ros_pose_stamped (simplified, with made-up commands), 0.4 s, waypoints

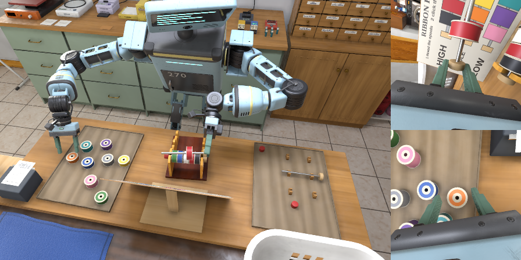R 571 -446 73, 49 12 -86, 26 -97 1, 62. L 580 170 204, 92 0 -40, -40 -7 -91, 30. Base. Camera 1169 232 955, -67 -12 -73, -18 98 0
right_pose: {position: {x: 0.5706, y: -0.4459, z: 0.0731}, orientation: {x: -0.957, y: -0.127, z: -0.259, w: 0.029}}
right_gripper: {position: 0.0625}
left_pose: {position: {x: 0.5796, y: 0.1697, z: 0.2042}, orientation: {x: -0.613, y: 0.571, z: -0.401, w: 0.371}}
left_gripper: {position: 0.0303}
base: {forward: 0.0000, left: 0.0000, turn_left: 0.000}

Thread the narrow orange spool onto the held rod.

right_pose: {position: {x: 0.5704, y: -0.4445, z: 0.0622}, orientation: {x: -0.957, y: -0.125, z: -0.260, w: 0.029}}
left_pose: {position: {x: 0.5794, y: 0.1696, z: 0.2051}, orientation: {x: -0.613, y: 0.570, z: -0.401, w: 0.371}}
left_gripper: {position: 0.0001}
base: {forward: 0.0000, left: 0.0002, turn_left: 0.000}
